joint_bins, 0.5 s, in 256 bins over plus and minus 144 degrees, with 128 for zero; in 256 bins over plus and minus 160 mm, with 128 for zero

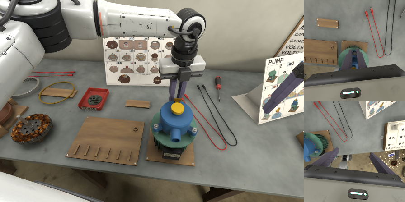R joints 102 57 -83 103 -80 105 -126, 441 -287 278, 0 0 -100, -11 -99 0, 128. L joints 102 11 -103 76 -76 83 85, 508 27 182, 0 0 -100, 38 -92 0, 18. Torso joints 372. Base. Head 15 48. Camera 146 21 560, 65 17 -74, 26 -97 0

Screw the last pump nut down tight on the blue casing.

128 128 128 128 128 128 128 255 131 129 125 130 131 125 166 0 128 128 128 128 128 128
